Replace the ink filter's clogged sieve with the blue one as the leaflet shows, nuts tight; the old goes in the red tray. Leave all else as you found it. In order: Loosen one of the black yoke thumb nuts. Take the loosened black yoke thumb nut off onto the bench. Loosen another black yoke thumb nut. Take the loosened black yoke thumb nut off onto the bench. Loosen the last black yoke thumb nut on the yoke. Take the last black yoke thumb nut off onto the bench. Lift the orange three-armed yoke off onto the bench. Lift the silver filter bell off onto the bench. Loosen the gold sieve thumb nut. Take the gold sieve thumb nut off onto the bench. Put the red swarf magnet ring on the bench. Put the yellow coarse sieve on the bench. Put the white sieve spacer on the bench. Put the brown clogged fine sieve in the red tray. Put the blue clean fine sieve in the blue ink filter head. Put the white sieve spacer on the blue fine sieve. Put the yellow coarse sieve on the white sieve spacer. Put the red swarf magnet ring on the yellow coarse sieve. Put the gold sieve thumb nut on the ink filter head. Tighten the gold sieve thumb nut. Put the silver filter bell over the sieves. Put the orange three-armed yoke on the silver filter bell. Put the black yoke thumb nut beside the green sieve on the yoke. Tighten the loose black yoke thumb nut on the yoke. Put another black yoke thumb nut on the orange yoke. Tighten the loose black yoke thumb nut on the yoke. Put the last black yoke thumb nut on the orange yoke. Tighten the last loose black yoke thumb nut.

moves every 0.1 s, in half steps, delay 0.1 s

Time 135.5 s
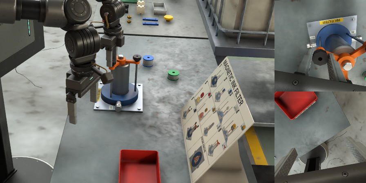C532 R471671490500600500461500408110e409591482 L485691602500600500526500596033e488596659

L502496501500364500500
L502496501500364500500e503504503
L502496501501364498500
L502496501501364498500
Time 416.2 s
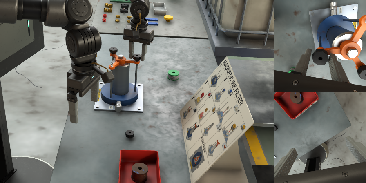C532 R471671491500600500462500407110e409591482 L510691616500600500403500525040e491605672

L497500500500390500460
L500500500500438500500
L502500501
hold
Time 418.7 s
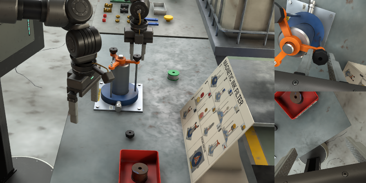C532 R471671491500600500462500407110e409591482 L510692616500600500600500495033e489600670

L500500500500636500500
L500500500500636500500
L502500501500636500500
L502500501500608500500
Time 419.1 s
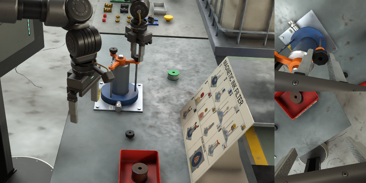C532 R471670491500600500462500407110e409591482 L510692616500600500557500418033e489600670

L502500501500562500500
hold
hold
hold
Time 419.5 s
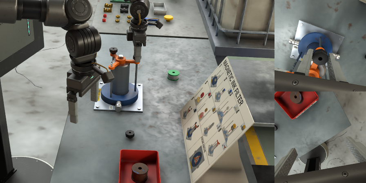C532 R471671491500600500462500407110e409591482 L510692616500600500512500401033e488598670

L500500500500500500510
L500500500500500500507
hold
hold
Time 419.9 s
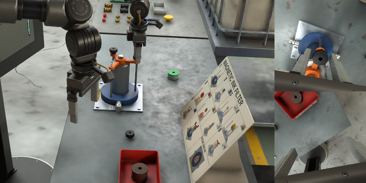C532 R471671491500600500462500407110e409591482 L510692616500600500512500401042e488598670

L500498500500472500500
L500498500500424500500
L500500500500384500500e505510507
L499502502500366500500
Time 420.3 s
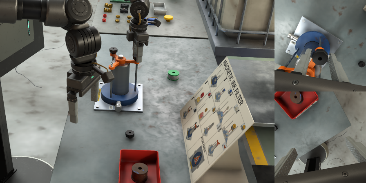C532 R471670491500600500462500407110e409591482 L510691616500600500541500409040e488599670

L500500500500366500500
L500500500500364500500
L500498500500364500500
L499500502501364498500e506512505
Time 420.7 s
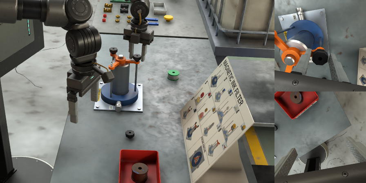C532 R471670491500600500462500408110e409591482 L510692616500600500597500474040e490602671

L500500500501364498500
L500500500500366500500
L500500500500364500500e500500503
L500500500500364500500e496492499
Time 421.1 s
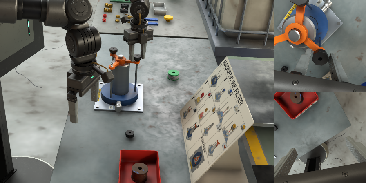C532 R471670491500600500462500407110e409591482 L510692616500600500580500560040e491605672

L500500500501364498500
L497500500500364500500e502504501
L500500500500364500500e499496502
L500500500500366500500
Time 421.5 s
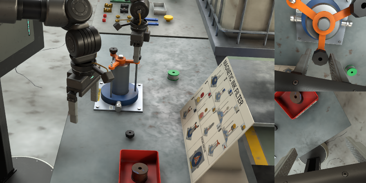C532 R471670491500600500462500408110e409591483 L510692616500600500503500600040e491605672

L500500500500366500500e503506503
L500500500500366500500e497496500
L500498500500364500500
L500498500500364500500e500500500
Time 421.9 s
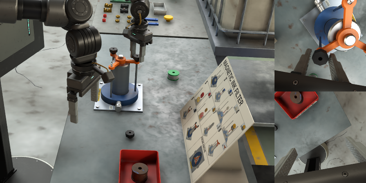C532 R471671491500600500462500407110e409591482 L510692616500600500424500565040e491605672

L499500502500362500500e502500501
L500500500500364500500e497492497
L500500500500392500460
L500500500500438500500
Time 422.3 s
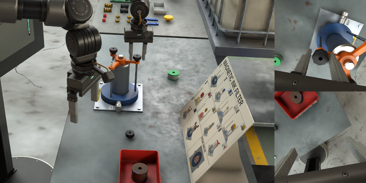C532 R471671491500600500462500407110e409591482 L510692616500600500402500481040e491604672

hold
hold
L500500500
hold
L500500500500528500500
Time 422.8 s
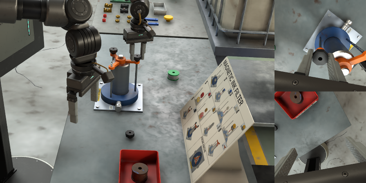C532 R471670491500600500462500408110e409591482 L510692616500600500406500465032e491605672

L500500500500576500500
L500500500500616500500e491482495
L500500500500632500500
L500500500500634500500
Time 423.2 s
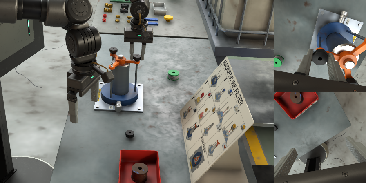C532 R471670491500600500462500407110e409591482 L510692616500600500400500506032e491604672

L500500500500636500500e492482493
L500500500500636500500
L500500500500636500500e500498500
L500500500500636500500
